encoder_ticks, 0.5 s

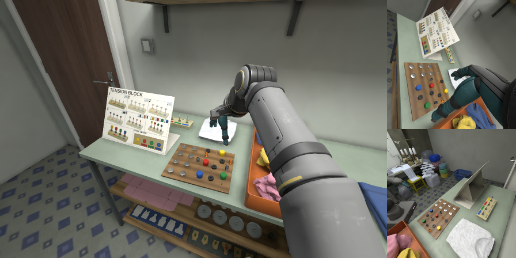R joints 6 -18 -7 94 6 68 -13, 400 -52 1089, 0 0 -100, 100 0 0, 81, tips 13 -10 103, 20 89 104, 5 90 105. Torso joints 386. Base. Camera 25 135 1377, 80 -22 -56, -27 -96 0
2113,1838,1969,3116,2116,2825,1896,81,13,-10,103,20,89,104,5,90,105,386,0,0,2048

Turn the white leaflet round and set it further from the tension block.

2113,1842,1969,3104,2116,2834,1897,81,13,-10,103,20,89,104,5,90,105,405,0,0,2048
